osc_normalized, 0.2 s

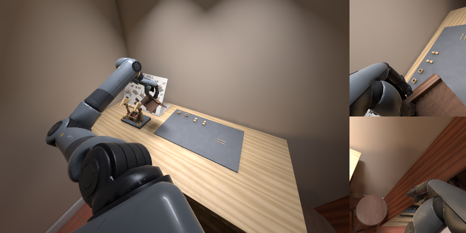R 540 -275 1139, 0 0 -100, 100 0 0, 96, tips 17 -13 122, 29 106 123, 6 107 125, -18 107 121. L 287 672 1045, 0 0 -100, -100 -8 0, 6, tips 17 -35 123, 24 -57 124, 6 -57 124, -14 -42 56. Base. Head 60 39. Camera 93 74 1400, 39 67 -63, 87 -50 0

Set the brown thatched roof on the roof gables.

[0.000, 0.000, 0.000, 0.000, 0.000, 0.000, -1.00, 0.000, 0.000, 0.000, 0.000, 0.000, 0.000, 0.000, 0.000, 0.000, 0.000, 0.000, 0.000, -0.150, 0.216, 0.085, -0.001, 0.002, 0.174, 1.00, 0.000, 0.000, 0.000, 0.000, 0.000, 0.000, 0.000, 0.000, 0.000, 0.000, 0.000, 0.000, 0.000, 0.000, 0.000, 0.000, 0.000]
